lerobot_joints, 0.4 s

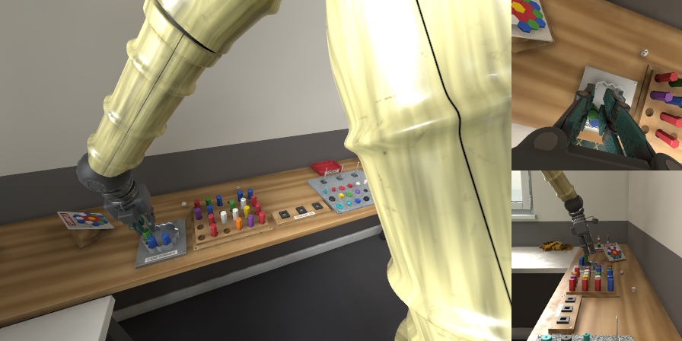R joints 151 -9 49 111 -47 -39 74, 579 221 90, 30 4 -95, 15 -99 1, 17. Torso joints 461. Camera 138 -17 511, 83 -16 -53, -19 -98 0
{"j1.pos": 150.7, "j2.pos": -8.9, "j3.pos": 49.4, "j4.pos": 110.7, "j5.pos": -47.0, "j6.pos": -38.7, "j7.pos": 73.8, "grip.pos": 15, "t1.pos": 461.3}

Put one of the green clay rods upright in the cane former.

{"j1.pos": 150.1, "j2.pos": -9.8, "j3.pos": 48.7, "j4.pos": 111.2, "j5.pos": -48.1, "j6.pos": -37.2, "j7.pos": 75.4, "grip.pos": 12, "t1.pos": 461.3}
